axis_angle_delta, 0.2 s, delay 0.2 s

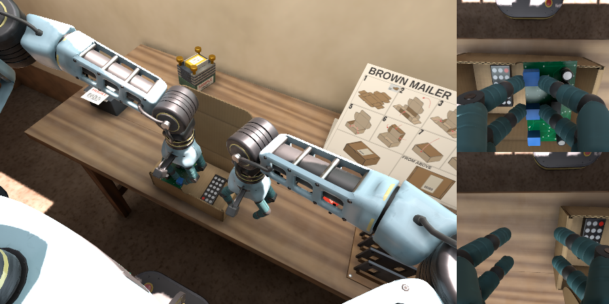R 372 -167 967, 1 -7 -100, 1 100 -7, 45, tips 18 -31 131, 19 30 131, -19 30 131, -19 -31 131. L 378 9 961, 0 2 -100, 1 100 2, 11, tips 19 12 130, 19 -15 130, -19 -14 130, -19 14 129. Base. Camera 112 -210 1512, 55 22 -81, 43 -90 5

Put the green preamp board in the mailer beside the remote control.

right position: 5.2 -11.4 -2.5; rotation: 0.94 0.32 0.05 2.0; gripper: 4.5; thumb: 0.0 0.0 0.0; index: 0.0 0.0 0.0; middle: 0.0 0.0 0.0; ring: 0.0 0.1 0.0
left position: 0.5 -2.4 -0.1; rotation: -0.93 -0.33 -0.14 0.9; gripper: 0.0; thumb: 0.0 -1.3 -0.6; index: 0.1 2.2 -1.1; middle: 0.1 1.8 -0.8; ring: 0.1 -1.8 -0.9
base: 0.0 0.0 0.0
